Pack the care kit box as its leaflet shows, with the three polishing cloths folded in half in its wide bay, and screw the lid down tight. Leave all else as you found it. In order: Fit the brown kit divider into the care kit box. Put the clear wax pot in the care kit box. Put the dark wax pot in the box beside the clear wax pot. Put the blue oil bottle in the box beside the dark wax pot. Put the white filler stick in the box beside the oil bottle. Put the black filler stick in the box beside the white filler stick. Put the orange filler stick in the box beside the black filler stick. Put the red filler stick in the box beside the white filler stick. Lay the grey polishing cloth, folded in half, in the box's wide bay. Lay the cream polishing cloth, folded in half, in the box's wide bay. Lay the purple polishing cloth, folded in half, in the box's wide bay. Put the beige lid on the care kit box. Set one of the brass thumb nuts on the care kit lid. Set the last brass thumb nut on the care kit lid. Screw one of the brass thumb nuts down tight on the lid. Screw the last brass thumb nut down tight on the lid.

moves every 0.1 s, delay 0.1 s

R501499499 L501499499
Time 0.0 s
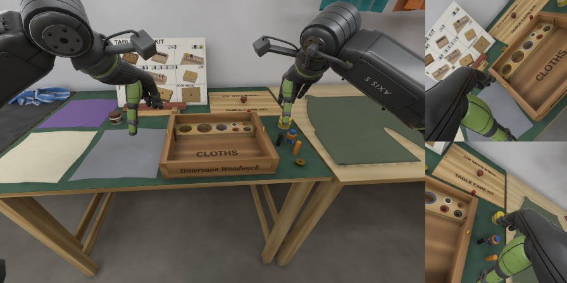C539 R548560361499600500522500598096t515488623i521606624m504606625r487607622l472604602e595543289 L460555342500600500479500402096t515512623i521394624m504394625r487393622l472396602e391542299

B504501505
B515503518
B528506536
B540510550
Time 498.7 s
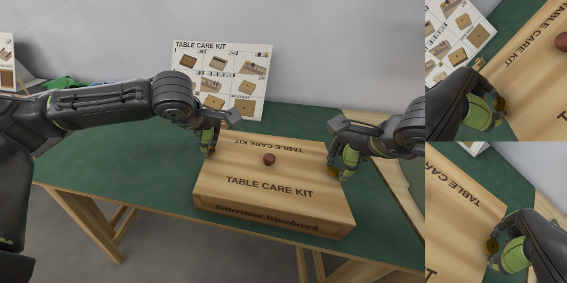C539 R575582325500600500523500597016t507525625i524567625m507545569r490542562l478541555e627550252 L497582343500600500458500409011t515471624i515435625m507455563r490457556l478458551e411545315

Rt501509500i500491499
Rt507511499i494490497
Rt508510499i493490497
Rt508505500i494492498
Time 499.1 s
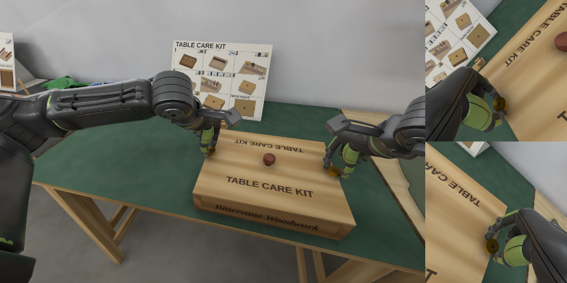C539 R575582325500600500523500597003t501534625i530559625m507545569r490542562l478541555e627550252 L497582343500600500458500409011t515471624i515435625m507455563r490457556l478458551e411545315

Rt509504499i495492497
Rt510504499i495493497
Rt510505498i494493496
Rt511505498i493493496
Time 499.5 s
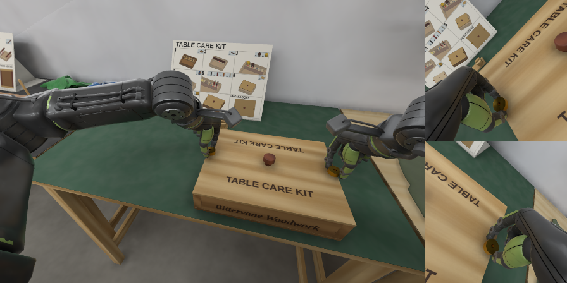C539 R575582325500600500523500597005t503533624i527561625m507545569r490542562l478541555e627550252 L497582343500600500458500409011t515471624i515435625m507455563r490457556l478458551e411545315

Rt511506498i493492497
Rt511507498i494492497
Rt510508498i495491497
Rt509509498
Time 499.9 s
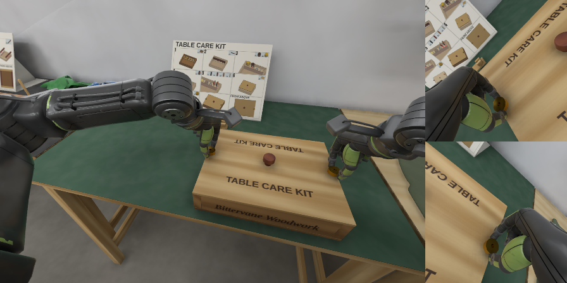C539 R575582325500600500523500597010t509529624i519564625m507545569r490542562l478541555e627550252 L497582343500600500458500409011t515471624i515435625m507455563r490457556l478458551e411545315

Rt504497500i498502500
Rt503495500i500505500
Rt500495500i501505500
Rt494498500i507502500
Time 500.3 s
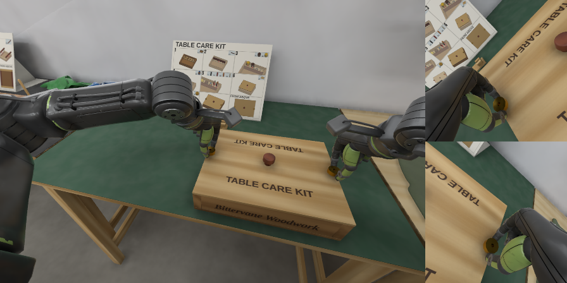C539 R575582325500600500523500597014t514526624i515566625m507545569r490542562l478541555e627550252 L497582343500600500458500409011t515471624i515435625m507455563r490457556l478458551e411545315

Rt487503500i512498500
Rt485507500i514493500
Rt490508500i510492500
Rt498509500i503492500
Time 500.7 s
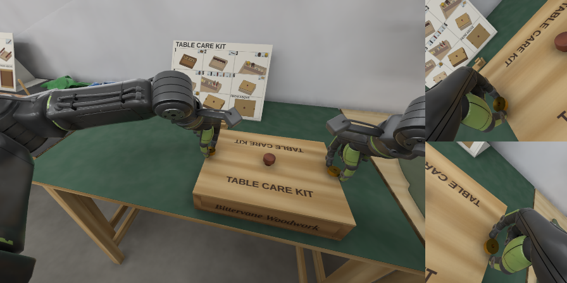C539 R575582325500600500523500597014t503526625i527566625m507545569r490542562l478541555e627550252 L497582343500600500458500409011t515471624i515435625m507455563r490457556l478458551e411545315

Rt505510499i496490498
Rt508511499i493489497
Rt508506500i494492498
Rt509505500
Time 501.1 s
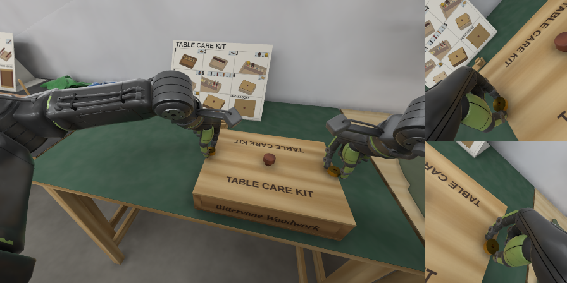C539 R575582325500600500523500597002t501535624i529559625m507545569r490542562l478541555e627550252 L497582343500600500458500409011t515471624i515435625m507455563r490457556l478458551e411545315

Rt509504499i495493497
Rt510505499i494493497
R499500499t510505498i493492496
Rt511506498i493492496
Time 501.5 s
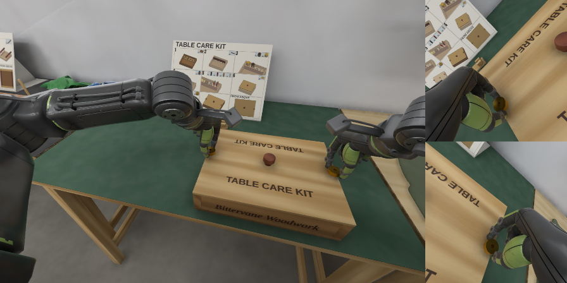C539 R575582325500600500523500597006t504533625i526562625m507545569r490542562l478541555e627550252 L497582343500600500458500409011t515471624i515435625m507455563r490457556l478458551e411545315

Rt511507498i494492497
Rt511508498i495491497
hold
Rt504499500i498501500
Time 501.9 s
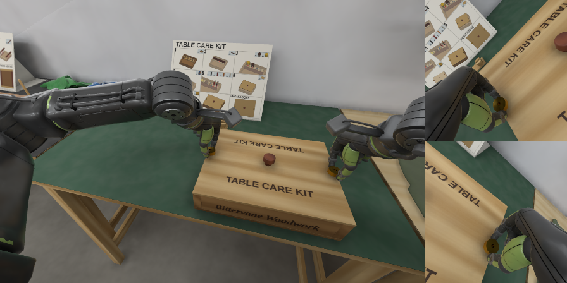C539 R575582325500600500523500597011t511528625i518564625m507545569r490542562l478541555e627550252 L497582343500600500458500409011t515471624i515435625m507455563r490457556l478458551e411545315

Rt502496500i499504500
Rt501496500i500505500
Rt496497500i504503500
Rt489501500i510499500
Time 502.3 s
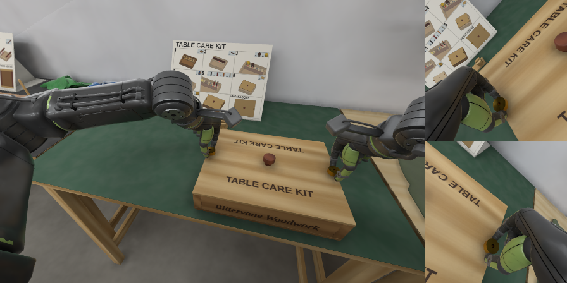C539 R575582325500600500523500597016t515525625i515567625m507545569r490542562l478541555e627550252 L497582343500600500458500409011t515471624i515435625m507455563r490457556l478458551e411545315

Rt485505500i514494500
Rt487508499i513492499
Rt495509499i506492499
Rt502510499i498491498
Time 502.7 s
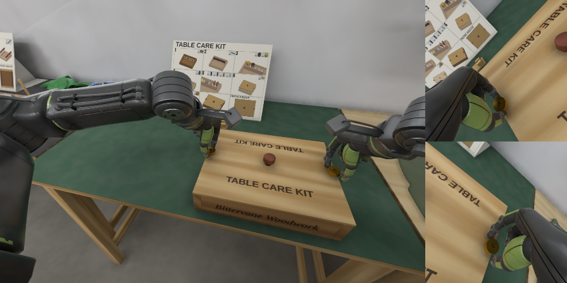C539 R575582325500600500523500597012t500528625i530564625m507545569r490542562l478541555e627550252 L497582343500600500458500409011t515471624i515435625m507455563r490457556l478458551e411545315

Rt508511499i494490498
Rt509507500i494492498
Rt508505500
Rt509504500i495493498
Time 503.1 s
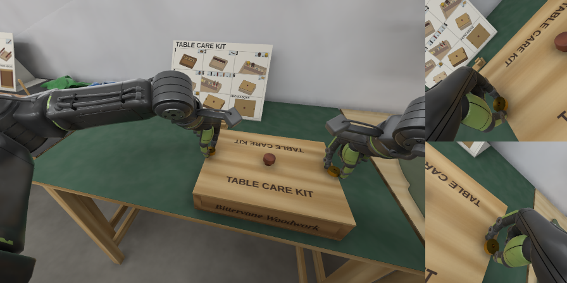C539 R575582325500600500523500597002t501535624i529559625m507545569r490542562l478541555e627550252 L497582343500600500458500409011t515471624i515435625m507455563r490457556l478458551e411545315

Rt509505499i494494497
Rt510505498i493494497
Rt511506498i493494497
Rt511507498i493493497
